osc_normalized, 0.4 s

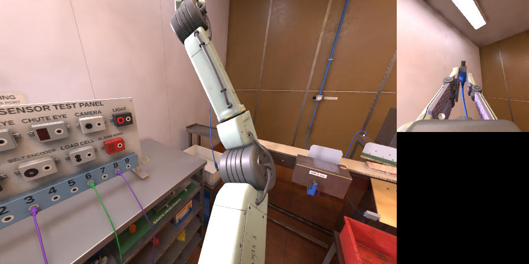R 795 -236 1627, 78 -30 55, -34 -94 -2, 13. Base. Head -22 19. Camera 242 -36 1354, 87 -36 -33, -38 -92 0

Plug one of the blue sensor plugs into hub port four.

[-0.242, 0.339, -0.038, 0.181, 0.217, 0.243, 0.99, 0.000, 0.000, 0.000, 0.000, 0.000]
